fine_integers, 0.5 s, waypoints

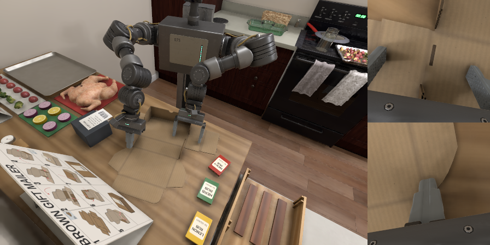R 721 -97 29, 36 -1 -93, -3 -100 0, 0. L 599 120 18, 48 -2 -88, -5 -100 0, 109. Base. Camera 1123 196 642, -69 -13 -71, -24 97 6
72084,-9746,2937,30837,-540,5669,0,59874,11959,1791,30308,-711,7722,10908,0,0,0

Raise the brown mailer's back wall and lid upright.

69965,-9518,5347,30774,-543,5841,17,59846,12067,381,30313,-593,7783,10933,-3,0,1
